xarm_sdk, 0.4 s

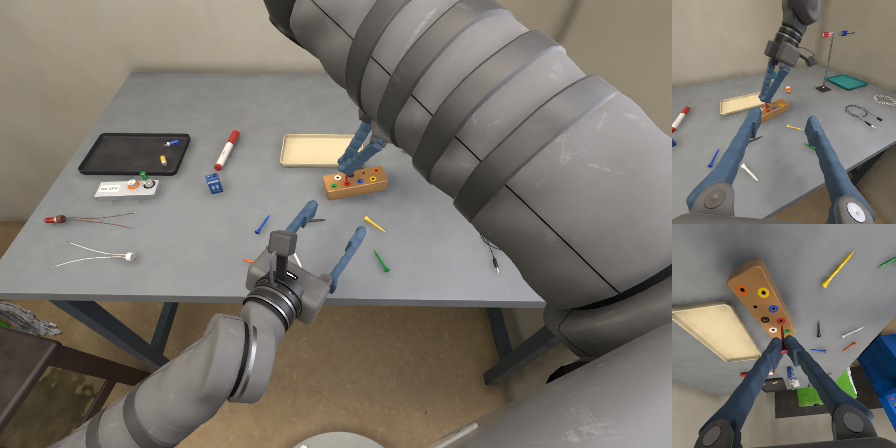R 586 -276 87, 20 45 -87, -92 39 0, 4. L 411 -168 150, 64 -73 -24, -77 -61 -19, 70. Camera 107 -38 588, 55 -25 -80, -41 -91 0
right.set_servo_cartesian([586.1, -276.0, 86.7, -179.7, 29.3, -113.1])
right.set_gripper_position(25)
left.set_servo_cartesian([411.3, -168.3, 150.2, -141.8, -72.4, -88.6])
left.set_gripper_position(482)

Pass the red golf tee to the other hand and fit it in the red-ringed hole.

right.set_servo_cartesian([586.7, -277.3, 77.3, -180.3, 28.8, -113.4])
right.set_gripper_position(0)
left.set_servo_cartesian([411.3, -168.4, 150.2, -141.6, -72.4, -88.6])
